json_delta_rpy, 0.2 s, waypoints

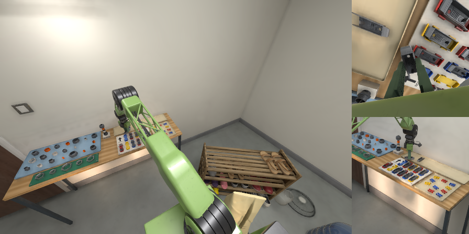R 1042 211 55, 1 0 -100, -76 -65 0, 25. Base. Camera 17 155 930, 71 -36 -61, -45 -89 0

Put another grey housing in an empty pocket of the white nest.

{"arm": {"position": {"x": -19.8, "y": 14.3, "z": -1.5}, "rotation": {"roll": 0.0, "pitch": 0.0, "yaw": 22.0}, "grip": 0.19}, "base": {"forward": 0.0, "left": -0.5, "turn_left": 0.0}}
